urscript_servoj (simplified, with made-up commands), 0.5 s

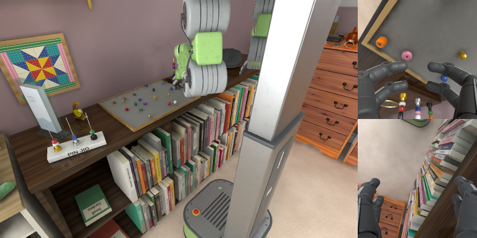R joints 62 -29 79 61 124 143 37, 252 -526 85, 0 -1 -100, 91 41 0, 126, tips 18 -74 147, 18 74 147, -18 74 147, -18 -74 147. L joints -36 -17 65 57 34 -103 -65, 471 -103 55, 26 -23 -94, 69 72 1, 30, tips 18 23 131, 18 -23 131, -18 -23 131, -18 23 131. Torso joints 777. Base. Camera -303 665 549, 61 -57 -55, -69 -72 -3
right: servoj([1.0867, -0.5078, 1.3736, 1.0678, 2.1562, 2.4973, 0.6447])
right: rq_move(0)
right: set_thumb([0.018, -0.074, 0.147])
right: set_index([0.018, 0.074, 0.147])
right: set_middle([-0.018, 0.074, 0.147])
right: set_ring([-0.018, -0.074, 0.147])
left: servoj([-0.6365, -0.2955, 1.1418, 0.9920, 0.5952, -1.7907, -1.1376])
left: rq_move(194)
left: set_thumb([0.018, 0.023, 0.131])
left: set_index([0.018, -0.023, 0.131])
left: set_middle([-0.018, -0.023, 0.131])
left: set_ring([-0.018, 0.023, 0.131])
set_torso([0.777])
set_base([0.000, 0.000, 0.0000])

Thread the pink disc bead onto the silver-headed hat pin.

right: servoj([1.0870, -0.5096, 1.3750, 1.0684, 2.1560, 2.4983, 0.6439])
left: servoj([-0.6895, -0.2207, 1.1072, 0.9286, 0.5823, -1.7711, -1.1166])
left: rq_move(195)
left: set_ring([-0.018, 0.023, 0.130])
set_base([0.000, 0.000, -0.0001])
